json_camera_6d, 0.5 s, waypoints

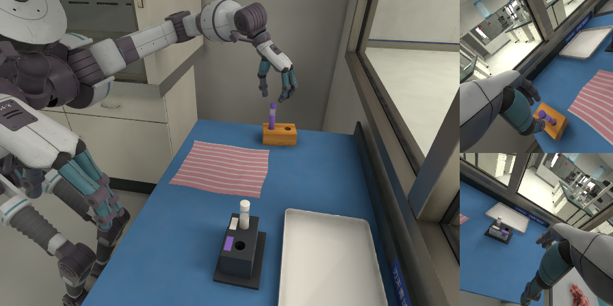R -237 70 429, 0 82 57, 94 20 -29, 119, tips 21 -14 152, 34 130 154, 9 130 155. L 151 -202 993, 0 82 57, -83 -32 46, 44, tips 21 -25 153, 34 -90 155, 9 -90 155. Base. Camera 1411, 0 -82 -57
{"right": {"position": [-0.237, 0.070, 0.429], "rotation": [0.350, -0.538, 0.767, 0.937, 0.200, -0.287], "gripper": 0.119, "thumb": [0.021, -0.014, 0.152], "index": [0.034, 0.130, 0.154], "middle": [0.009, 0.130, 0.155]}, "left": {"position": [0.151, -0.202, 0.993], "rotation": [-0.560, 0.470, -0.683, -0.828, -0.316, 0.462], "gripper": 0.044, "thumb": [0.021, -0.025, 0.153], "index": [0.034, -0.090, 0.155], "middle": [0.009, -0.090, 0.155]}, "base": [0.000, 0.000, 0.000]}

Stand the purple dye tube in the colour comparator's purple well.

{"right": {"position": [-0.237, 0.070, 0.429], "rotation": [0.350, -0.538, 0.767, 0.937, 0.200, -0.287], "gripper": 0.119, "thumb": [0.021, -0.014, 0.152], "index": [0.034, 0.130, 0.154], "middle": [0.008, 0.130, 0.155]}, "left": {"position": [0.152, -0.181, 1.012], "rotation": [-0.560, 0.473, -0.680, -0.828, -0.317, 0.462], "gripper": 0.033, "thumb": [0.021, -0.031, 0.153], "index": [0.034, -0.085, 0.154], "middle": [0.009, -0.086, 0.154]}, "base": [0.000, 0.000, 0.000]}
